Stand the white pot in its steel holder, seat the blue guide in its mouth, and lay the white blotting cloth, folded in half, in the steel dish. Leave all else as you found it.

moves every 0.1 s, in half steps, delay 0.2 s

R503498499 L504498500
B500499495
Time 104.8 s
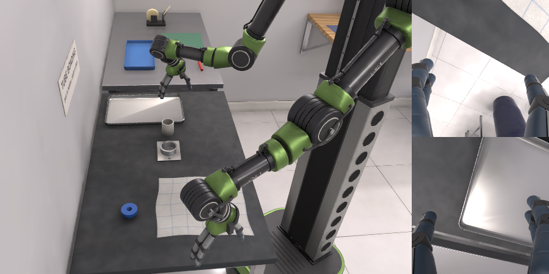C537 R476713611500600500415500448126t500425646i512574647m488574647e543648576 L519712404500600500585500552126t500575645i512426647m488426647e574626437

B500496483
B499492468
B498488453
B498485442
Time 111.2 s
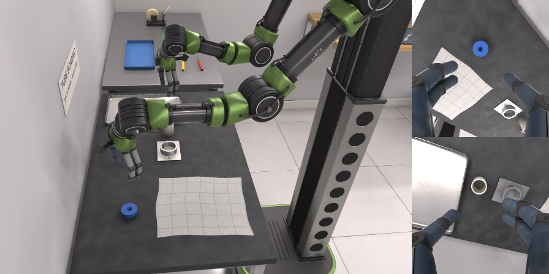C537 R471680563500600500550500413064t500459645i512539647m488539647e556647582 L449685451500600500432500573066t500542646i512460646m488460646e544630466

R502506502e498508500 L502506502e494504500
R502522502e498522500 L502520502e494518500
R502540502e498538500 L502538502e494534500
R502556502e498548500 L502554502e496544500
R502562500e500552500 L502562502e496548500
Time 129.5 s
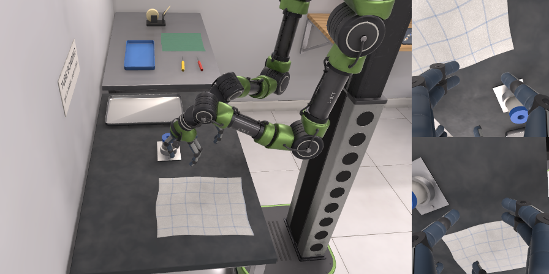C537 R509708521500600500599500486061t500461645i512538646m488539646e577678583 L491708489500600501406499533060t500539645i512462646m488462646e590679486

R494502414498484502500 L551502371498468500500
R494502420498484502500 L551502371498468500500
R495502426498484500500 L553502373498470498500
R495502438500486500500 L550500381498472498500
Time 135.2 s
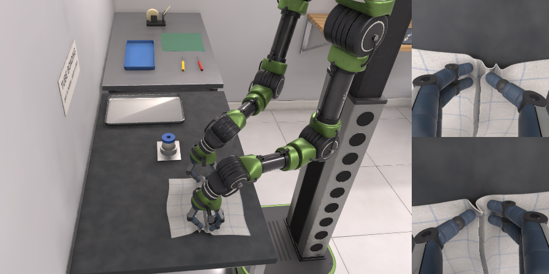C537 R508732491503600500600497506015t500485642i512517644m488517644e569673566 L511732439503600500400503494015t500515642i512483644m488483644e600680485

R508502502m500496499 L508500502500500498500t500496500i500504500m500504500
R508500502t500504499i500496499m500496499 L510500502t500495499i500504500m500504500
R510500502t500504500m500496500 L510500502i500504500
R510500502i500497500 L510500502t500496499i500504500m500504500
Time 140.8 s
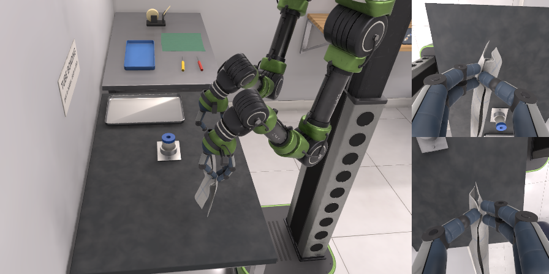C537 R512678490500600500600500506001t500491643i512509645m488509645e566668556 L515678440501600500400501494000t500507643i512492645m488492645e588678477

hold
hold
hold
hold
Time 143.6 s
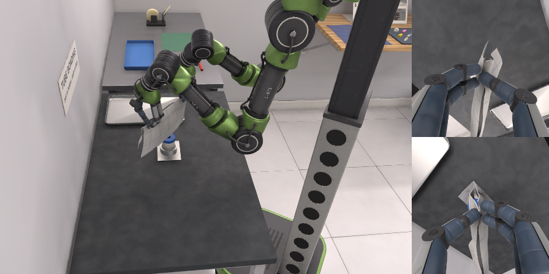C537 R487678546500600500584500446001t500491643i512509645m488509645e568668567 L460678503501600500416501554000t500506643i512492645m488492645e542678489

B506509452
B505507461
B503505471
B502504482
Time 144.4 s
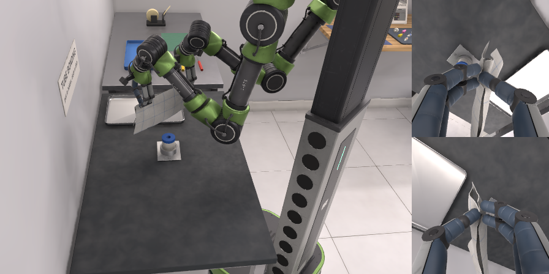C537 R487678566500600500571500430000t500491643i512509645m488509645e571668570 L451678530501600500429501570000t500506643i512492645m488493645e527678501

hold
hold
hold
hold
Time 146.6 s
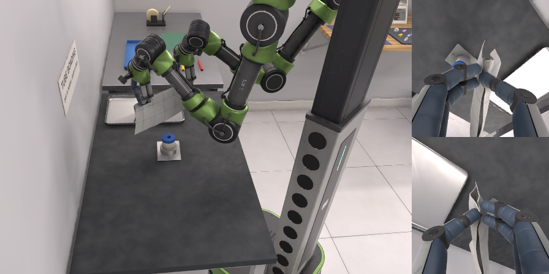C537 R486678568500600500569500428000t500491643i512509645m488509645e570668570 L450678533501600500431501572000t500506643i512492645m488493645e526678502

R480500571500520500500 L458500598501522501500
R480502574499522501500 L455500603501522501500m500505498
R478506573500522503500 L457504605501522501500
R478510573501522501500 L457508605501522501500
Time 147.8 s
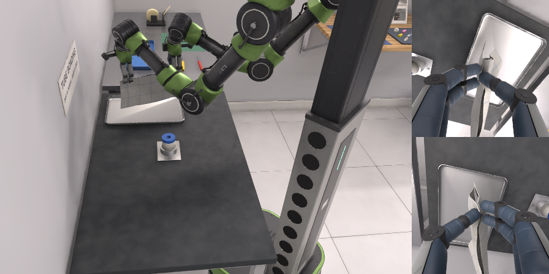C537 R474684602500600500540500408000t500492643i512509645m488509645e561662582 L427684582501600499461501592000t500506643i512492645m488493645e501665523

R475522567500522500500 L460522605501522501500
R475520567501522501500 L463520605501522501500
R474520569501522501500 L463520605501522501500
R475522567501520501500 L464522603503520503500
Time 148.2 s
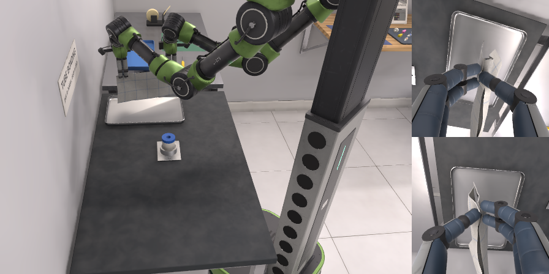C537 R469688614501600500528500404000t500492643i512509645m488509645e557659587 L420688600501600499472501596000t500506643i512492645m488493645e494656533

R478530556503518503500 L469530586504518504500
R484540537504516501500 L474538563506516503500
R492552509509510503500 L485550525509510503500
R501560482511506502500 L495558490511506502500
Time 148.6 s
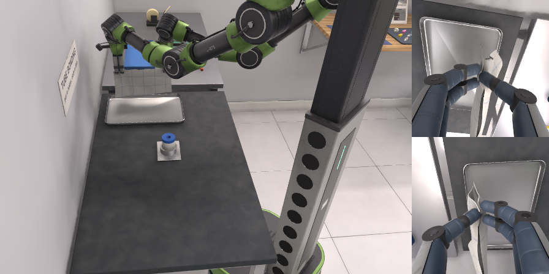C537 R464693624500600501517501401000t500492643i512509645m488509645e552654591 L414693616501600500483500599000t500506643i512492645m488493645e485643543

R506566464513502504500 L504566466514502502500
R510566454511500502500 L508566456516500504500
R511562450511500502500 L510562449514500502500
R511558447513500501500 L509558446513500504500
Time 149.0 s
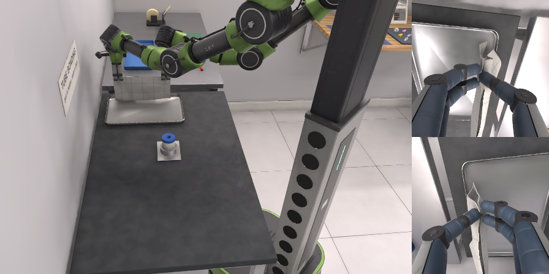C537 R464703622499600506513506401000t500492643i512509645m488509645e552654590 L413703616500600506487494599000t500506643i512492645m488493645e484642543

R511556442514500502500 L509554443513500504500
R512554440514500502500 L511554439514500502500
R512552440514500502500 L512552437513500501500
R513552439511500502500 L511552436513500501500
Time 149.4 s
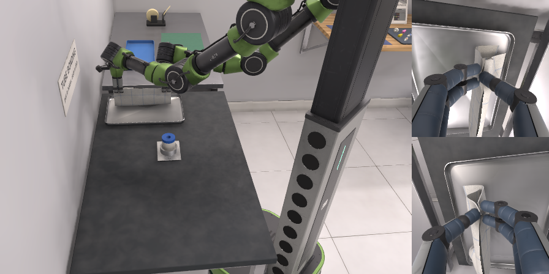C537 R465713613498599514513514402000t500492643i512509645m488509645e555657584 L414713607498599514487486598000t500506643i512492645m488493645e489652535

R512552437511500502500 L511550439513500501500
R511552439511500502500 L509550440511500502500
R509546443513500501500 L509546443511500502500
R510538449511500502500 L510538449511500502500
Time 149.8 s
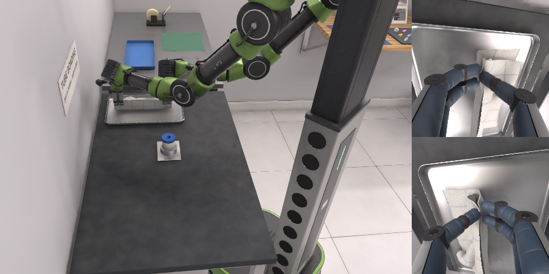C537 R466722603497598521513521403000t500492643i512509645m488509645e556659579 L415722597498598521488479597000t500506643i512492645m488493645e493659526

R508528459510500501500 L507528457511500502500
R509518470507500501500t500506498 L506518470510500501500
R505508483504500501500t500502499i500499499m500499499 L505508483t500499499i500501499m500501499
R504502493t500494501i500506501m500505501 Lt500508501i500493501m500493501
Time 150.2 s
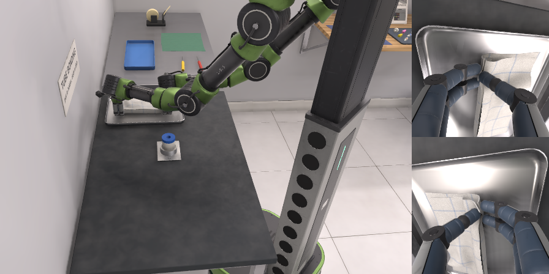C537 R467728595496596527512528405000t500491643i512509645m488509645e555657574 L416728589496596527488472595000t500506643i512492645m488493645e497664520

Rt500488502i500511502m500510502 Lt500514503i500488502m500488502
Rt500487502i500511502m500510502 Lt500514503i500488502m500488502
Rt500492501 Lt500509502
Rt500497501 Li500497500
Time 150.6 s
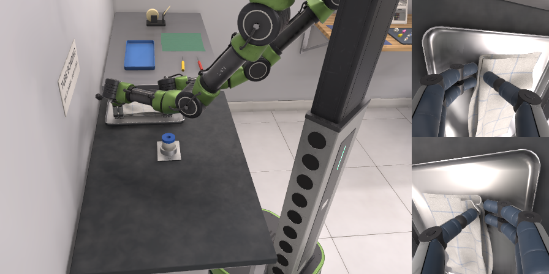C537 R468729594496596529512529405014t500484644i512515646m488515646e555657572 L417729587496596529488471595013t500515645i512485646m488485646e498665518

Ri500501500 Lt500501500i500499500m500499500
R503496500t500497500i500503500m500503500 L503496500t500503500i500497500m500497500
R503484500t500497500m500503500 L503484500
R503470503 L501470501
R503454511 L502454510
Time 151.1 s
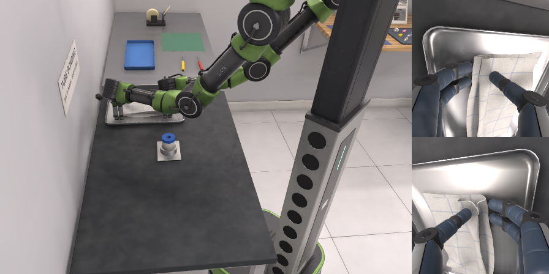C537 R468729594496596529512529405025t500478646i512520646m488520647e555657572 L417729587496596529488471595025t500522646i512480646m488480647e498665518

R502448524 L499448521
R499464545 L497462544
R496488560 L496486560
R497516547 L497514547
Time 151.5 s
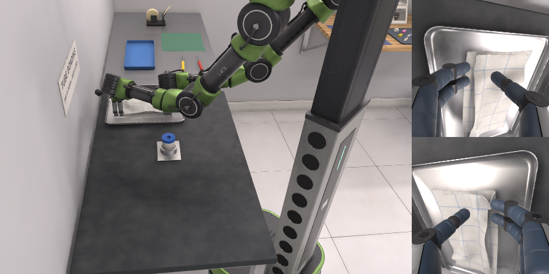C537 R467723595496596529512529405030t500476645i512523646m488523647e557658573 L416723588496596529488471595029t500524646i512477647m488477647e499665518

R499532518 L501532520
R504536493 L504536493
R505532480 L505532480
R508522480 L506522479
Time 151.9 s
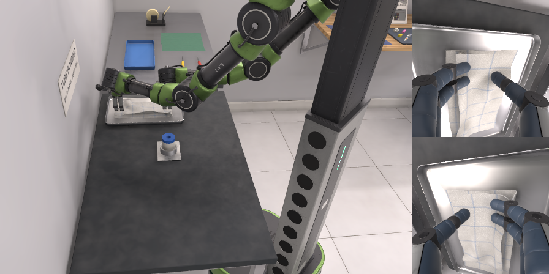C537 R466724603496596528512529405030t500476645i512523646m488523647e556658576 L415724596497596529488471595030t500524646i512477647m488477647e495662523

R507514487 L505512486
L505506494
hold
R501500499
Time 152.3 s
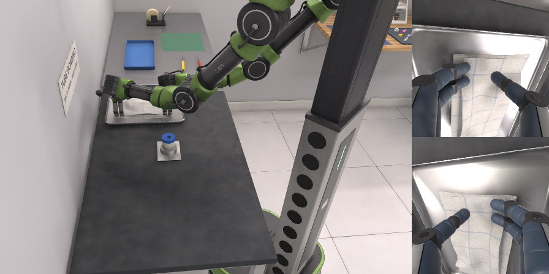C537 R467728599496596529512529405030t500476645i512523646m488523647e555657575 L416728593496596529488471595029t500524646i512477647m488477647e496663521

hold
Li500499501
Li500498501m500499500
hold
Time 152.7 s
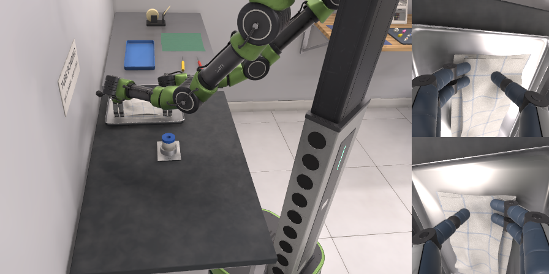C537 R467729599496596529512529405030t500476645i512523646m488522647e554657574 L416729593496596529488471595029t500524646i512478646m488478647e496663521

R506492500t500493500i500508500m500507500 L501492499t500507500i500490501m500491500
R506480497 L501480496i500488501m500490500
R510458493i500506500 L498458490i500487500
R517430488497500500500m500503500 L494430483497500500500i500491500m500497500
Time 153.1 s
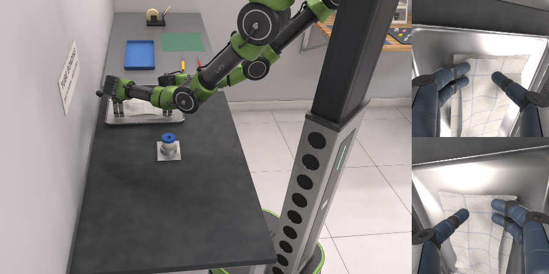C537 R467728599496596529512529405035t500473646i512526646m488525647e555657574 L416728593496596529488471595035t500527646i512475647m488474647e496663521

R525410482494500500500 L486408476492500500500i500500499m500501500
R535396478490500499500m500501500 L478394471487500499500i500504500
R537406477489500498500 L476402473487500499500
R532426483489500498500 L481424477489500498500
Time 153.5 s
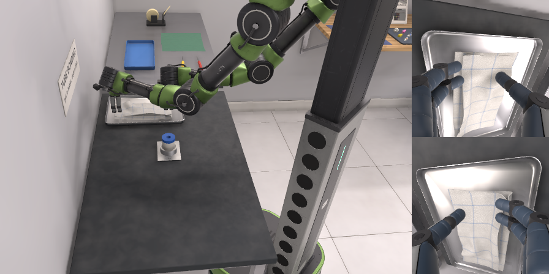C537 R469717597496596527512527405043t500469646i512529646m488529647e559661574 L414717590496596527488473596046t500531646i512466647m488469647e497664520

R521452489 L487452485
R513476495 L494474492
R507490498499500499500 L498488496497500500500
hold
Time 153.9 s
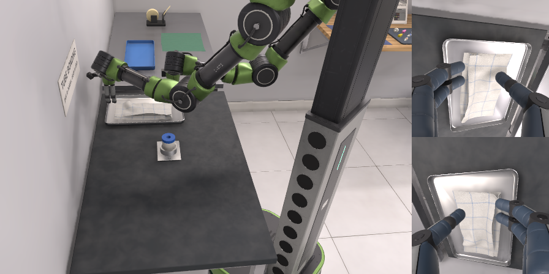C537 R474706594496598521513522403044t500469646i512529646m488530647e564664575 L411706586497598521488479597044t500531646i512470647m488470647e493661520

L503496500
hold
hold
hold
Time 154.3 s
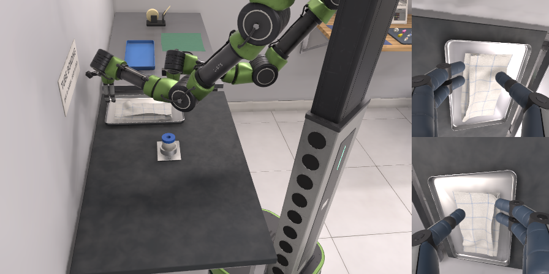C537 R474705594497598521513521403044t500469646i512529646m488530647e564664575 L410705585497598520488479597044t500531646i512470647m488470647e493661521

hold
hold
hold
hold
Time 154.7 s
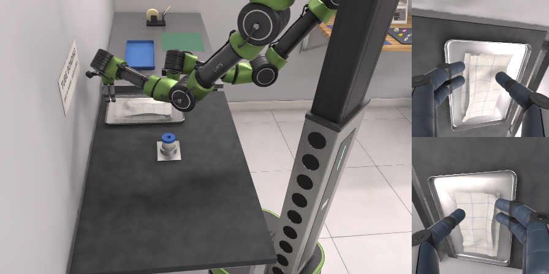C537 R474705594497598521513521403044t500469646i512529646m488530647e564664575 L410705586497598520488479597044t500531646i512470647m488470647e493661521

hold
hold
hold
hold
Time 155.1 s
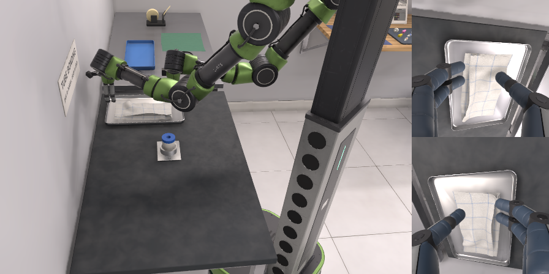C537 R474705594497598521513521403044t500469646i512529646m488530647e564664575 L410705586497598520488479597044t500531646i512470647m488470647e493661521

done
